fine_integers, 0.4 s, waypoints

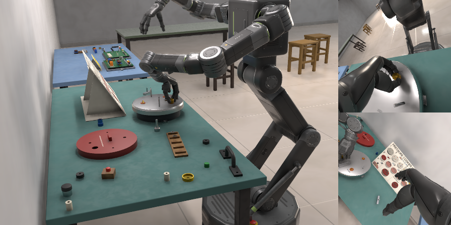R 395 -347 357, 0 0 -100, 94 34 0, 96, tips 15 -12 123, 21 106 124, 4 106 125, -13 107 122, -28 104 102. L 419 -1 83, 0 0 -100, 85 52 0, 15, tips 20 -34 123, 24 -65 125, 6 -63 123, -10 -40 62, -21 -40 56. Base. Camera 840 1575 609, -24 -91 -34, -96 27 -5
39526,-34695,35732,-18020,-25730,-2,9600,1499,-1210,12305,2110,10571,12422,395,10639,12530,-1254,10678,12160,-2816,10442,10219,41863,-85,8265,-15339,-27399,-56,1466,2014,-3433,12335,2354,-6484,12465,551,-6313,12335,-988,-4032,6158,-2085,-4000,5562,0,0,0

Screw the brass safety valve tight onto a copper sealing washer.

39437,-34706,35753,-18023,-25734,-20,9600,1492,-1200,12307,2113,10562,12425,393,10631,12533,-1256,10666,12164,-2816,10434,10224,41698,-205,8468,-20768,-23560,-35,0,1712,-6633,10744,2138,-4749,11844,551,-5197,11843,-982,-4069,5769,-2079,-3977,5290,-2,4,0
